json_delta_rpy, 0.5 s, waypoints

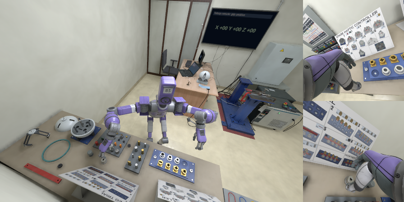R 530 -470 149, 0 0 -100, 73 -68 0, 54, tips 15 12 124, 24 81 126, 6 81 126, -10 41 66. L 531 199 243, 0 0 -100, -100 0 0, 53, tips 15 -13 124, 24 -81 125, 7 -81 125, -10 -41 66. Base. Camera 944 -212 1000, -77 9 -63, 7 100 6

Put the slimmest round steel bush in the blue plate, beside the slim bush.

{"right": {"position": {"x": -0.3, "y": -58.1, "z": -54.5}, "rotation": {"roll": -0.1, "pitch": -0.2, "yaw": -9.6}, "thumb": {"thumb_x": 0.3, "thumb_y": -0.2, "thumb_z": 0.0}, "index": {"index_x": 0.0, "index_y": 0.2, "index_z": 0.0}, "middle": {"middle_x": 0.0, "middle_y": 0.1, "middle_z": 0.0}, "ring": {"ring_x": 0.0, "ring_y": 0.1, "ring_z": -0.1}}, "left": {"position": {"x": 0.0, "y": 0.0, "z": -0.1}, "grip": 0.56, "thumb": {"thumb_x": 0.1, "thumb_y": -0.6, "thumb_z": 0.0}, "index": {"index_x": 0.0, "index_y": -0.2, "index_z": 0.0}, "middle": {"middle_x": 0.0, "middle_y": -0.1, "middle_z": 0.0}, "ring": {"ring_x": 0.0, "ring_y": 0.0, "ring_z": 0.1}}, "base": {"forward": 0.1, "left": 0.0, "turn_left": 0.0}}
